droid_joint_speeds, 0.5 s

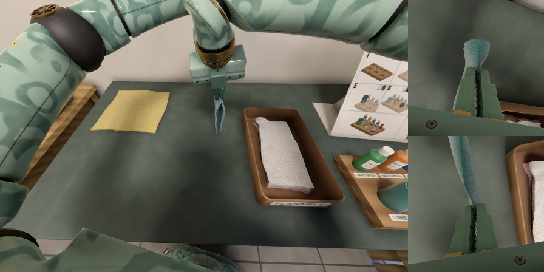R joints 124 -1 -95 82 -122 109 -148, 528 61 1002, 30 -8 -95, 24 -96 15, 4. L joints 113 17 -87 63 113 -99 93, 696 104 1004, 36 -6 -93, 24 -96 16, 4. Torso joints 218. Base. Head 14 52. Camera 193 19 1244, 60 15 -78, 25 -97 0

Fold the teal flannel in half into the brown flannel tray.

[0.21, 0.21, -0.11, 0.47, -0.05, 0.25, 0.03, 0.98, 0.02, -0.01, 0.02, 0.31, -0.04, 0.26, 0.26, 0.98, -0.002, 0.000, 0.000, 0.000, 0.00, 0.00]
